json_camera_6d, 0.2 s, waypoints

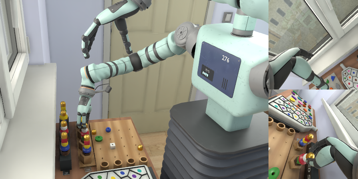R -197 140 981, -7 89 46, -24 43 -87, 14, tips 13 26 104, 20 52 105, 5 54 105. L -58 -86 548, -8 89 45, 92 -11 37, 81, tips 13 10 103, 18 -89 104, 3 -90 105. Base. Camera 705, 8 -89 -45
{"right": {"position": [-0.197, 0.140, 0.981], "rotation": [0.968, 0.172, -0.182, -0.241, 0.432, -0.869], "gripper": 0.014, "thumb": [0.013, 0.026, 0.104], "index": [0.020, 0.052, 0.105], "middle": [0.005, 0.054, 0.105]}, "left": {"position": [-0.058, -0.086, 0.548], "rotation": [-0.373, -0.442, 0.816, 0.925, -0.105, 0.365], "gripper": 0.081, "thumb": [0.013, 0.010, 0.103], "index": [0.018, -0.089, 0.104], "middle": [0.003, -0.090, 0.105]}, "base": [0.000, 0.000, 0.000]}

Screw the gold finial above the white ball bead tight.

{"right": {"position": [-0.196, 0.140, 0.981], "rotation": [0.782, 0.328, -0.530, -0.620, 0.315, -0.719], "gripper": 0.000, "thumb": [0.015, 0.041, 0.099], "index": [0.019, 0.045, 0.103], "middle": [0.005, 0.047, 0.102]}, "left": {"position": [-0.058, -0.085, 0.548], "rotation": [-0.373, -0.442, 0.816, 0.925, -0.105, 0.365], "gripper": 0.081, "thumb": [0.013, 0.010, 0.103], "index": [0.018, -0.089, 0.104], "middle": [0.003, -0.090, 0.105]}, "base": [0.000, 0.000, 0.000]}
